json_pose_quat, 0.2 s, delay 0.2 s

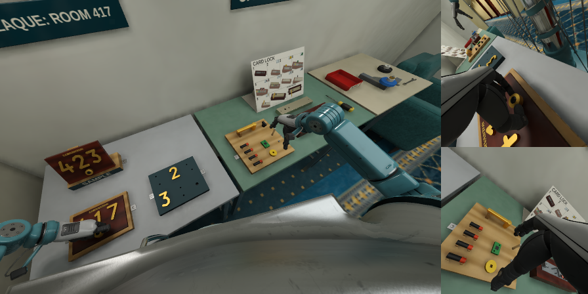R 412 -355 189, 0 0 -100, 100 0 0, 96, tips 15 -12 123, 21 106 124, 4 106 125. L 255 416 24, 0 0 -100, -13 99 0, 12, tips 18 -27 106, 17 -65 108, 6 -44 66. Base. Camera 93 -18 676, 55 -14 -82, -25 -97 0
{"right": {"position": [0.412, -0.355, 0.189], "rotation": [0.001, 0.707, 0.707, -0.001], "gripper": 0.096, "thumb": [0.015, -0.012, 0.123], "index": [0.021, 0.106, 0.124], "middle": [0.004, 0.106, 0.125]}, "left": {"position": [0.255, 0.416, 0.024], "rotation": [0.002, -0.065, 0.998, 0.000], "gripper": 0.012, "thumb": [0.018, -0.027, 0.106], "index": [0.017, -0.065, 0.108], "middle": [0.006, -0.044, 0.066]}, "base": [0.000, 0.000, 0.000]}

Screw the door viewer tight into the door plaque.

{"left": {"position": [0.253, 0.415, 0.023], "rotation": [-0.001, 0.355, 0.935, -0.001], "gripper": 0.000, "thumb": [0.017, -0.031, 0.105], "index": [0.019, -0.060, 0.106], "middle": [0.006, -0.045, 0.063]}}
